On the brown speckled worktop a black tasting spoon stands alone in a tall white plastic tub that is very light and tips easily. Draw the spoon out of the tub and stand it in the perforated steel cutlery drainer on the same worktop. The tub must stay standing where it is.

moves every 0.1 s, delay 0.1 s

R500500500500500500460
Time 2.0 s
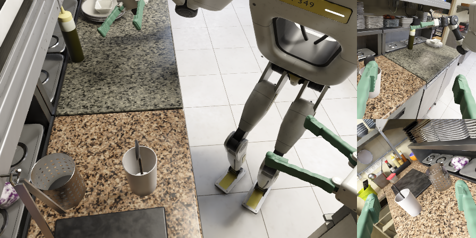C550 R452625441476518405413539529124e511660552 L554617335434516574575500567124e680609308

R502501495501499500460
R504503487502499501460
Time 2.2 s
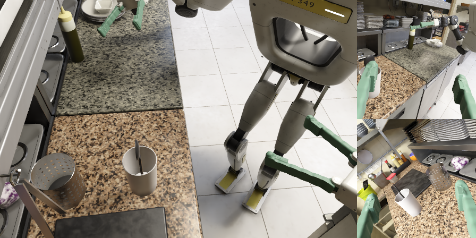C550 R453625440477519404412539529119e510660552 L554616335434516574575500567124e680609308

R506504475503497502460
R510505465505495503460
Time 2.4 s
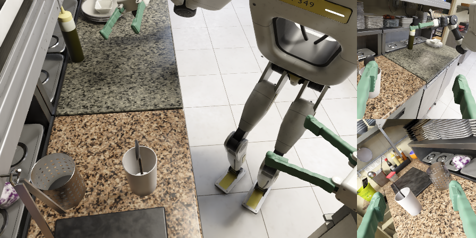C550 R454626435479520404411537528092e506659551 L555616335434516574575500567124e680609308

R513506458508493505468
R515506454510492506500
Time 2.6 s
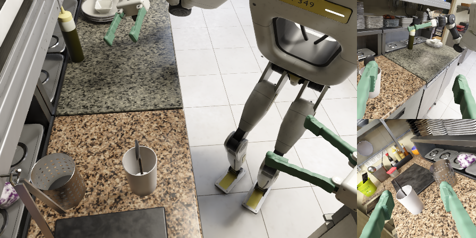C550 R457628426483525405409532525064e497656548 L554617335434516574575500567124e680609308

R514506456510491506500
R513505461510491506500
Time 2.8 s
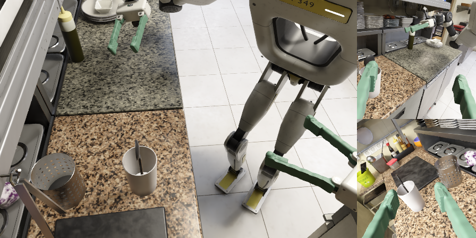C550 R459629418486530406407528522060e491652547 L554617335434516574575500567124e680609308

R511504465509492505500e455464480
R509503472507494504500e465470480
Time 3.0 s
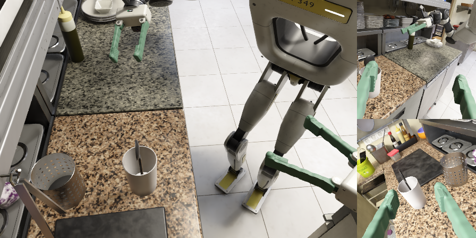C550 R462630410491537407404522518060e480644543 L554617335434516574575500567124e680609308

R507503479506495503500
R506503481505495503500e477475486
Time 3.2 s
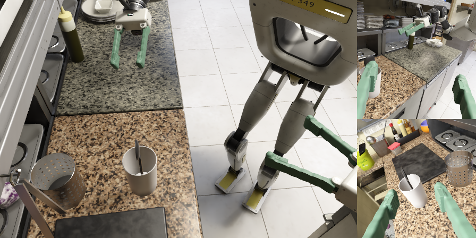C550 R464631403494542410403518515060e469635537 L554617334434516574575500567124e680609308

R506502481505495503500e477472486
R506503482505495503500e480476482
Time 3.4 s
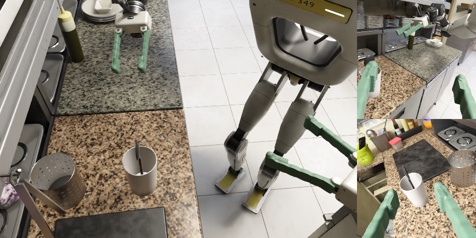C550 R465631400496545411402516512060e467632535 L554617335434516574575500567124e680609308

R505504481505496503500e483488474
R505504480505496503500
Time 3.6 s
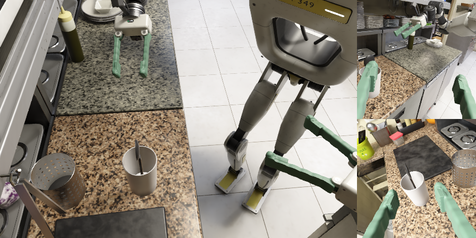C550 R466632395498549413401513509060e461626528 L554616335434516574575500567124e680609308

R506504480505495503500
R506504480505495503500
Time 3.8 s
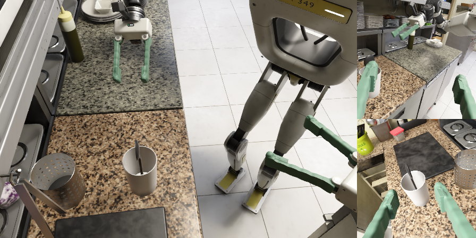C550 R467633392500551414401511507060e459626524 L554617335434516574575500567124e680609308

R507508474507494504500
R509511465509493505500
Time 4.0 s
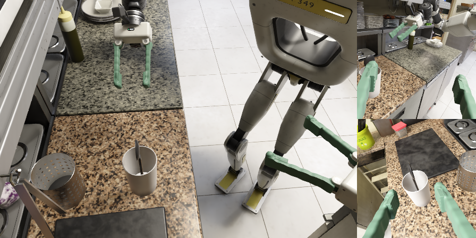C550 R468634387502555416400508503060e457627516 L554617335434516574575500567124e680609308

R510514461509493505500e492496440
R509517462508494504500e494489453
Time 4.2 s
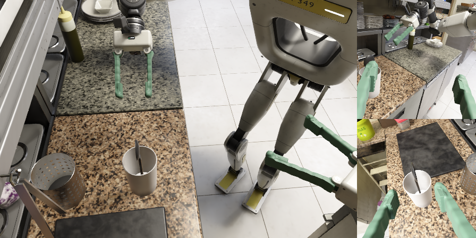C550 R471638377505562422400504496060e454626497 L554617335434516574575500567124e680609308

R506517470506495504500e495486469
R504514481e496488483
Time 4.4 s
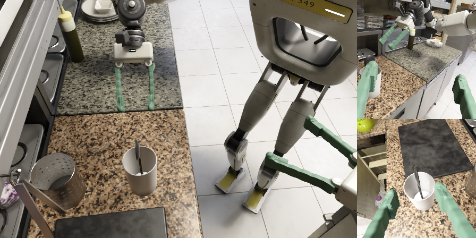C550 R472641370506565424400502493060e453625492 L554617334434516574575500567124e680609308

R501508490501499501500e497492493
R500504497e499496498
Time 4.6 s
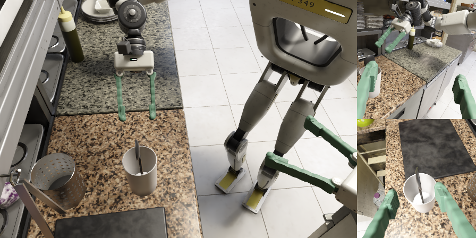C550 R473644367506567426400500491060e452622487 L555617335434516574575500567124e680609308

R500500499500500500500
hold
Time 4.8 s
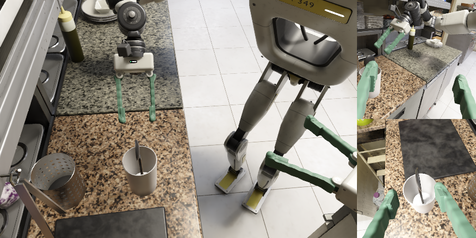C550 R473644366506567426400500491060e452621487 L554616335434516574575500567124e680609308

hold
R500506495e500498499
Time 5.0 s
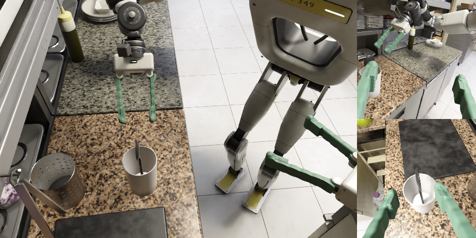C550 R473644366506567426400500491060e452621487 L554617335434516574575500567124e680609308

R501512488e500498496
R502519479e502505489
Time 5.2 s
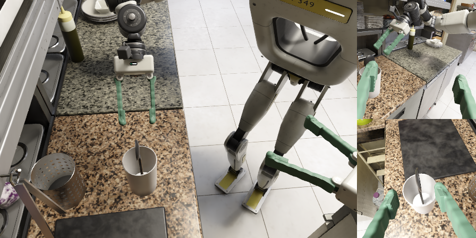C550 R473647364506567426400500491060e452621486 L554616335434516574575500567124e680609308

R503524474499500500480
R503525474
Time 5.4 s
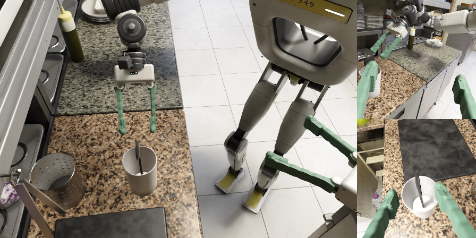C550 R474652358507567426400500491060e453623483 L554617335434516574575500567124e680609308

R502521478
R501516483
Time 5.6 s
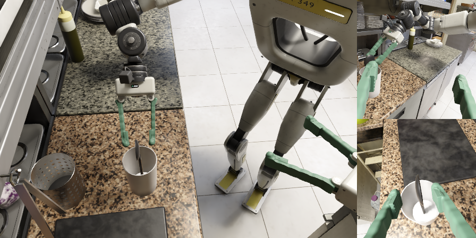C550 R474657353507567426400500491040e454626479 L554617334434516574575500567124e680609308

R501510488
R501505494
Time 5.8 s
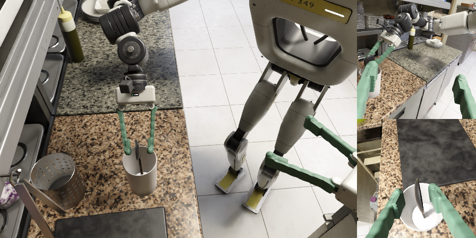C550 R474659350507567426400500491040e455628477 L554617335434516574575500567124e680609308

hold
hold
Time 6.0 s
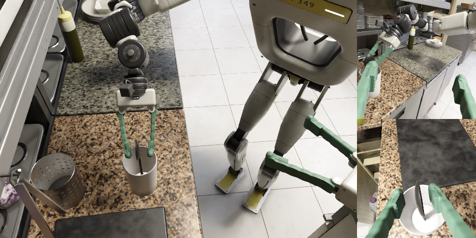C550 R475660350507567426400500491040e455628477 L554617334434516574575500567124e680609308

R500500501500500500460
hold
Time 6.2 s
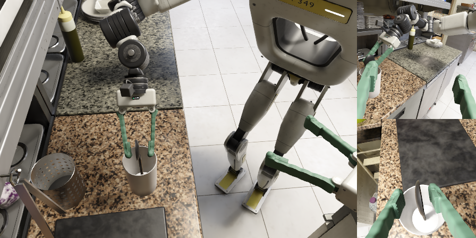C550 R475660350507567426400500491040e455628477 L554617335434516574575500567124e680609308

hold
hold
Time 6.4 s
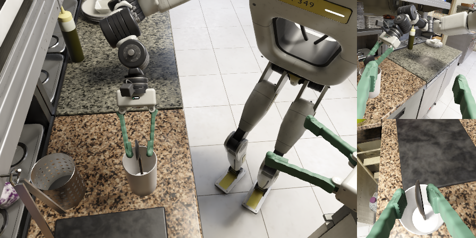C550 R475660350507567426400500491021e455628477 L554617335434516574575500567124e680609308

hold
hold
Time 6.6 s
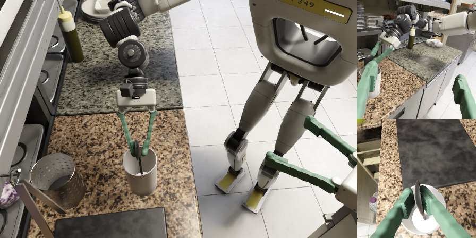C550 R475660350507567426400500491001e455628477 L554617335434516574575500567124e680609308

hold
hold
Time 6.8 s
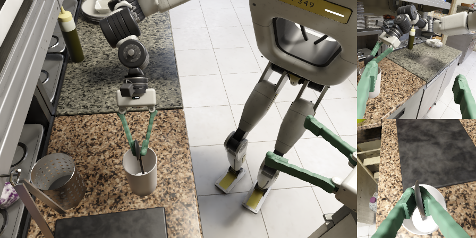C550 R475660350507567426400500491000e455628477 L554617335434516574575500567124e680609308

hold
hold
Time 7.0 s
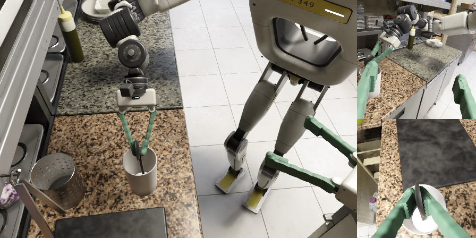C550 R475660350507567426400500491000e455628477 L554617335434516574575500567124e680609308

R500490500
R500478500500501500500
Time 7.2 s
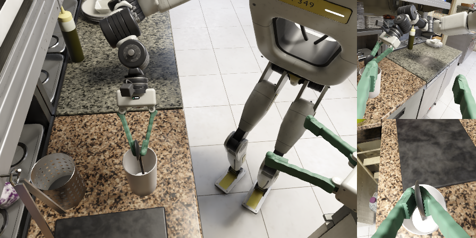C550 R475659350507567426400500491000e455628477 L554617335434516574575500567124e680609308

R499464499500505500500
R500454499501510500500
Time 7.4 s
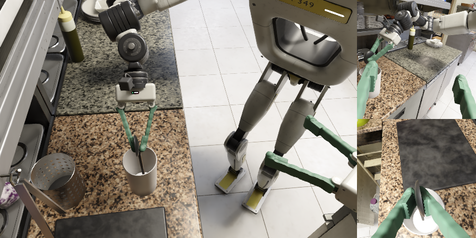C550 R474651350504566425400500494000e454624474 L554617335434516574575500567124e680609308

R500448500501514500500
R499448500500516500500
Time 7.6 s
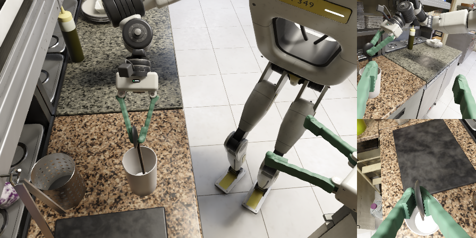C550 R474642350499566425400500502000e453620472 L554616335434516574575500567124e680609308

R500456499500515501500
R501465499501513503500e499453478
